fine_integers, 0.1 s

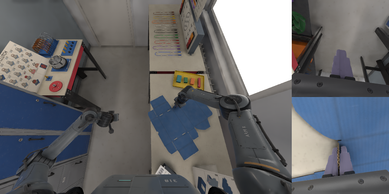R 479 -298 21, -4 -3 -100, -88 -48 5, 7. L 355 240 153, 28 0 -96, 0 100 0, 0. Base. Head 0 69. Camera 216 0 923, 36 0 -93, 0 -100 0
47887,-29822,2130,26593,-15823,-329,655,35487,23961,15256,13,28592,-12,0,0,0,0,-3,12003

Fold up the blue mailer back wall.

48623,-27689,2138,27284,-14574,-296,0,35479,23962,15252,22,28575,-20,0,-10,-1,-1,-8,12003
